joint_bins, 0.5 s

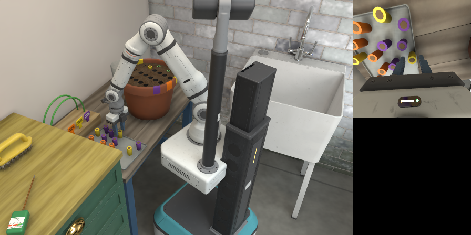R joints -31 29 125 0 26 22, 423 216 51, 0 0 -100, 15 -99 0, 38. Torso joints 387. Base. Camera -576 920 1046, 52 -60 -61, -75 -67 1

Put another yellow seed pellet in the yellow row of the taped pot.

129 128 129 128 126 129 30 128 128 128 128
